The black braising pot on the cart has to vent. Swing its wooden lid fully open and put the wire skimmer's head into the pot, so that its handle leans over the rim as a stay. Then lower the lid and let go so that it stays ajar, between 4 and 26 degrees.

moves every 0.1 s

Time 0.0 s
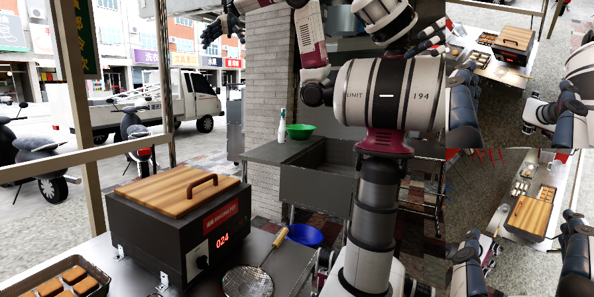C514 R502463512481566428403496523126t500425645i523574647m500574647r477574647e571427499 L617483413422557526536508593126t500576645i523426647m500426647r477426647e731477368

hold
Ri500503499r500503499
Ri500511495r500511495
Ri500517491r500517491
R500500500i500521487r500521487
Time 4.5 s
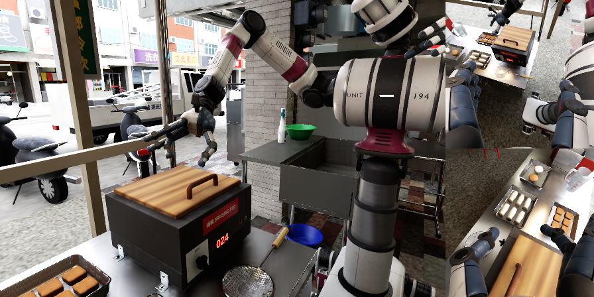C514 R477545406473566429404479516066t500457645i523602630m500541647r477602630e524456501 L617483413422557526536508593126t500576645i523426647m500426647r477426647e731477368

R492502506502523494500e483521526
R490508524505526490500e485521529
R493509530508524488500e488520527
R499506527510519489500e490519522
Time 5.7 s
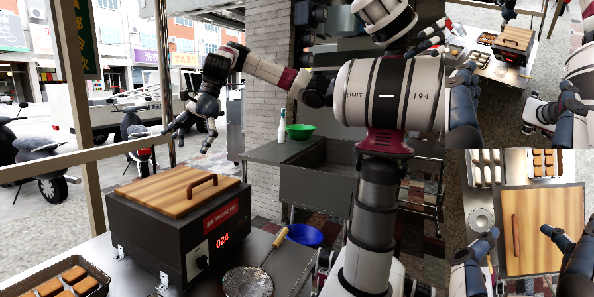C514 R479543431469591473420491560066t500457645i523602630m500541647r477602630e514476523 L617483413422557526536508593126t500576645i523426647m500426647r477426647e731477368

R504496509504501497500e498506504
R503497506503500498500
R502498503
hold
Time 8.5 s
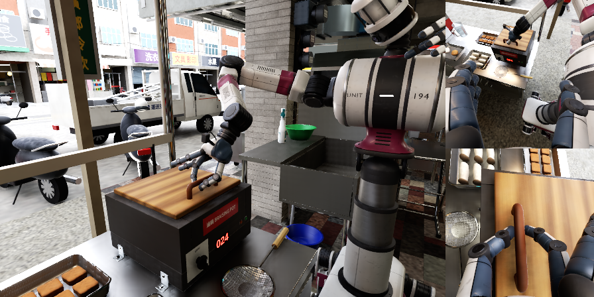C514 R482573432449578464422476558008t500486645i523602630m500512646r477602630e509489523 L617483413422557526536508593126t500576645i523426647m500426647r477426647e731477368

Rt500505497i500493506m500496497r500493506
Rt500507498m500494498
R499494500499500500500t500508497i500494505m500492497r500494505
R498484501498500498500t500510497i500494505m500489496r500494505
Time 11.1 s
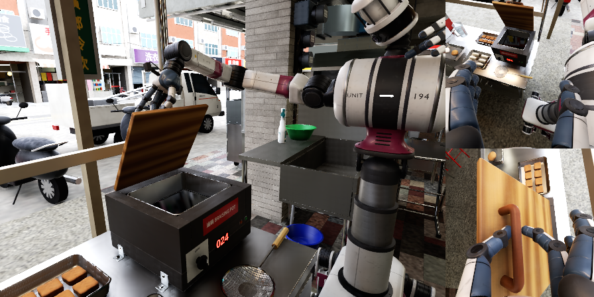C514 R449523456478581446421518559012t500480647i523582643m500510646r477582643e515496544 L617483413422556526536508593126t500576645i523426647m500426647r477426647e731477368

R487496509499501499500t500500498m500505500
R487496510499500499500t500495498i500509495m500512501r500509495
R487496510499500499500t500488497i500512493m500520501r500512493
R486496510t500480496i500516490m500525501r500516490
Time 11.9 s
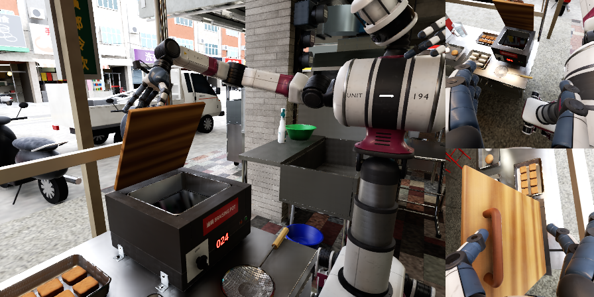C514 R440520464480581445422521559101t500435642i523602630m500554647r477602630e514493541 L617483413422557526536508593126t500576645i523426647m500426647r477426647e731477368

R491499506t500501503
R492499506501500500500t500507504
R492500506m500501500
R492500506
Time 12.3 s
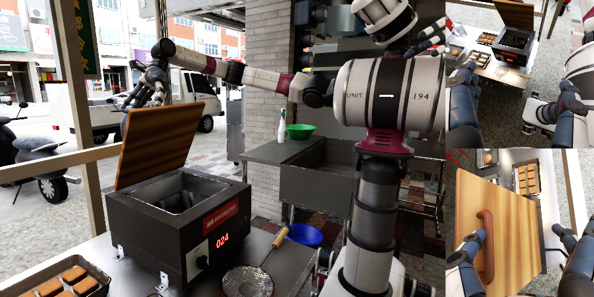C514 R436520466480581445422521558107t500435644i523603629m500560646r477603629e513492539 L617483413422557526536508593126t500576645i523426647m500426647r477426647e731477368

R491501506t500504501
R491501506501500501500t500505501
R491501506t500505501
R491502506t500507502
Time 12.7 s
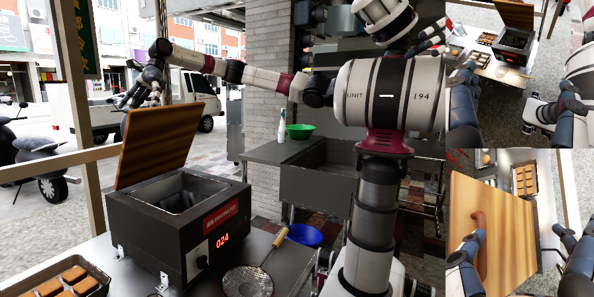C514 R433519468480581445422520558108t500434644i523603629m500560646r477603629e513491537 L617483413422556526536508593126t500576645i523426647m500426647r477426647e731477368

R491502506501500500500
R492500506502500501500t500501500
R493499505t500499500
R492499505501500501500
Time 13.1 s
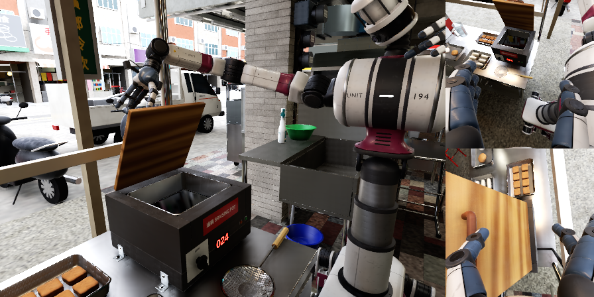C514 R429520471480582447421519559103t500440645i523603629m500560646r477603629e512490534 L617483413422557526536508593126t500576645i523426647m500426647r477426647e731477368

R492500506501500501500
R492500506502500502500
R492500506502500502500
R492499506502500502500
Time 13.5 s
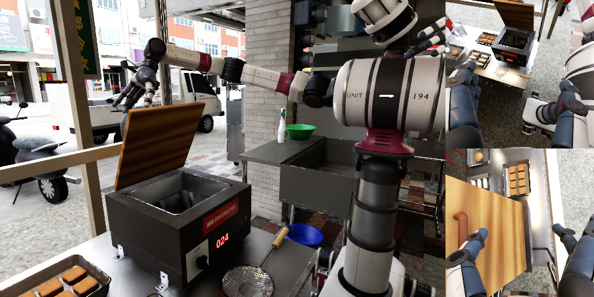C514 R426520474478583448421516559103t500439645i523603629m500560646r477603629e511489532 L617483413422557526536508593126t500576645i523426647m500426647r477426647e731477368

R492499505503500503500
R492499505503500503500
R492500506503500503500
R491499507503500504500
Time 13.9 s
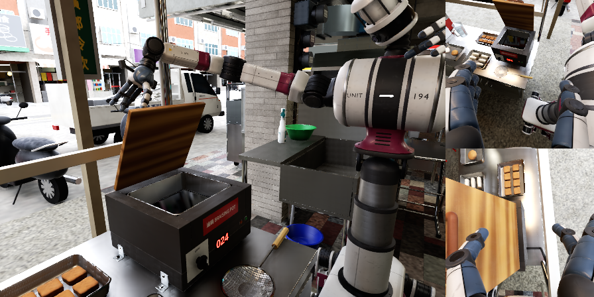C514 R423520477475584452420510559103t500439645i523603629m500560646r477603629e511488529 L617483413422557526536508593126t500576645i523426647m500426647r477426647e731477368

R490499507504500505500
R491499506504500505500
R492499506503500504500
R493498506503501503500
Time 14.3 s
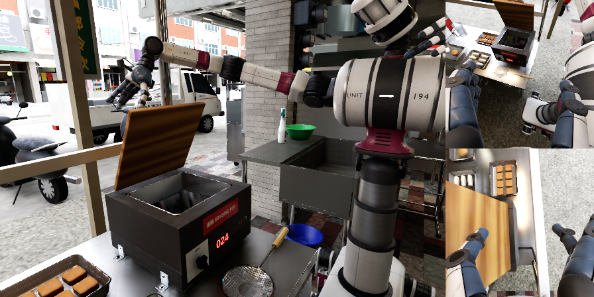C514 R419519479470584456420502559103t500439645i523603629m500560646r477603629e511487528 L617483413422557526536508593126t500576645i523426647m500426647r477426647e731477368

R494499504502501502500
R497500502501500501500
R499500500
hold
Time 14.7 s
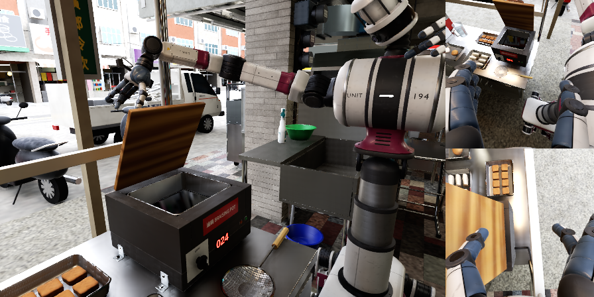C514 R417519481468585458420499560103t500439645i523603629m500560646r477603629e511487527 L617483413422557526536508593126t500576645i523426647m500426647r477426647e731477368

R500500500
hold
hold
R506495496501500501500
R513488491501500502500
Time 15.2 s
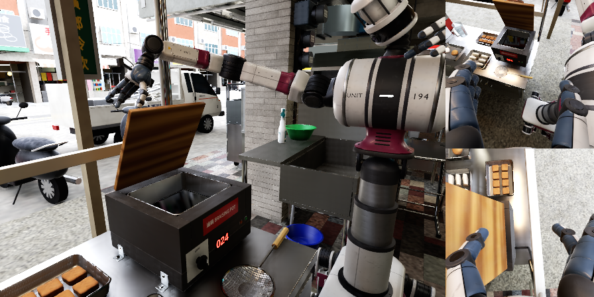C514 R418518480467585458420499560103t500439645i523603629m500560646r477603629e511486528 L617483413422557526536508593126t500576645i523426647m500426647r477426647e731477368

R521481486501500503500
R526479483501500504500
R532481478502500504500
R537485475502500503500
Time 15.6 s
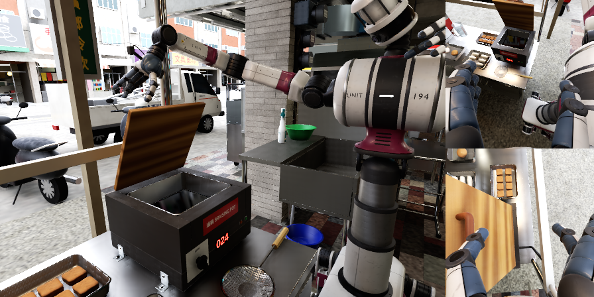C514 R430509471462584461421492560103t500439645i523603629m500560646r477603629e514485537 L617483413422557526536508593126t500576645i523426647m500426647r477426647e731477368

R539491473502499503500
R540495473502499503500e501508509
R540496473502500503500e499510505
R539498474502500503500
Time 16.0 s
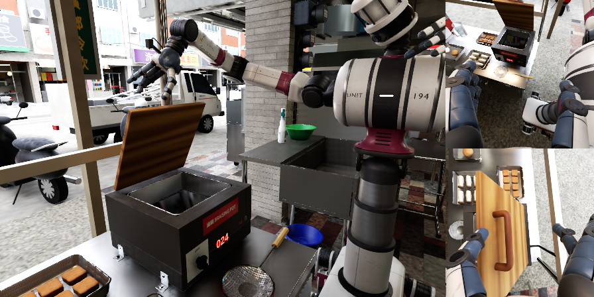C514 R447507460457583463421486560103t500439645i523603629m500560646r477603629e515488541 L617483413422557526536508593126t500576645i523426647m500426647r477426647e731477368

R535505477502499502500
R528513482502499502500
R516522491
R504527499501500500500
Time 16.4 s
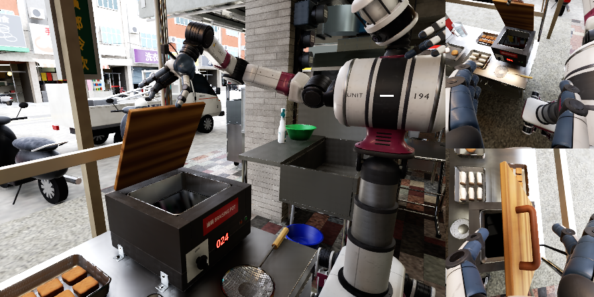C514 R457512454455582465422482559103t500439645i523603629m500560646r477603629e515489542 L617483413422557526536508593126t500576645i523426647m500426647r477426647e731477368

R497527504501500500500
R494523507
R490516509
R486510511
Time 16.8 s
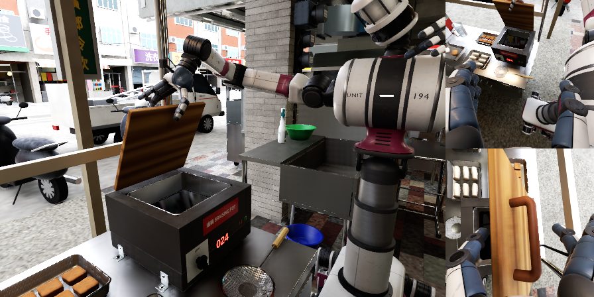C514 R454521456455582466422481559103t500439645i523603629m500560646r477603629e515495544 L617483413422557526536508593126t500576645i523426647m500426647r477426647e731477368

R484501512
R483494512499500499500
R481489514498500498500
R477488517498500497500
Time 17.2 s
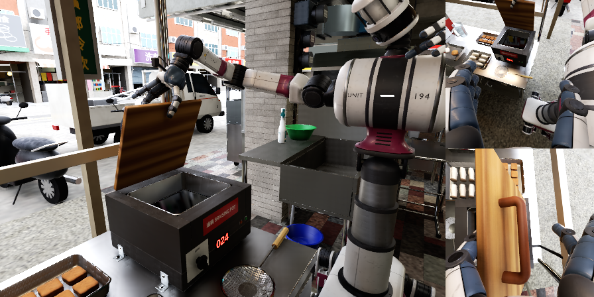C514 R447520462456583465421484559106t500436644i523603629m500560646r477603629e515496545 L618483413422556526536508593126t500576645i523426647m500426647r477426647e731477368

R474489519498500497500
R474490520497500497500t500503501
R474492520497500497500t500504501
R474493519498500497500t500505501
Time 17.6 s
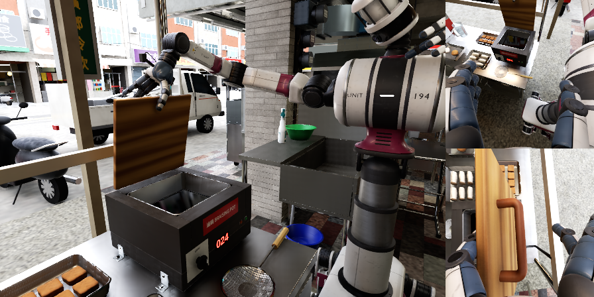C514 R436516470460583462420489560106t500436644i523603629m500560646r477603629e515493543 L617483413422556526536508593126t500576645i523426647m500426647r477426647e731477368

R476495518498500498500
R479497515498500498500t500505501
R484498512t500505501
R488499509499500499500t500506501
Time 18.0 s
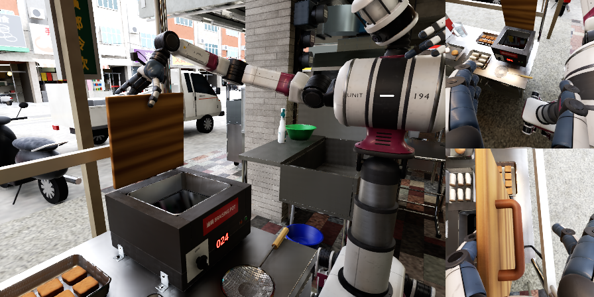C514 R429515475462584460420492560105t500437644i523603629m500560646r477603629e514491540 L617483413422556526536508593126t500576645i523426647m500426647r477426647e731477368

R491499506
R494500505
R496500503
Rt500507502
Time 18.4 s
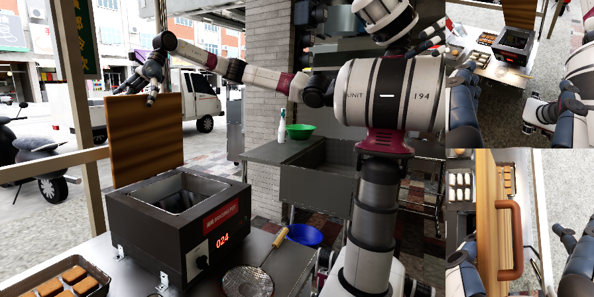C514 R428514476462584460420493560106t500436644i523603629m500560646r477603629e514490539 L618483413422556526536508593126t500576645i523426647m500426647r477426647e731477368

hold
Rt500508502
hold
R500497500t500503501m500491500
R505491497500500500500t500502500m500488500
R513483491t500501500m500488500
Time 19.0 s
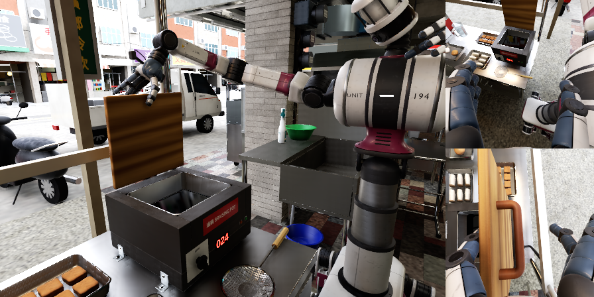C514 R428513476462583460420492560098t500437645i523603629m500553646r477603629e514490539 L617483413422557526536508593126t500576645i523426647m500426647r477426647e731477368

R523476485501500501500t500509501i500499501m500492501r500499501
R531474479t500520501i500497503m500479499r500497503
R537475475501500501500t500503500i500500499m500498500r500500499
R541481473t500506499i500501499r500501499e501499501
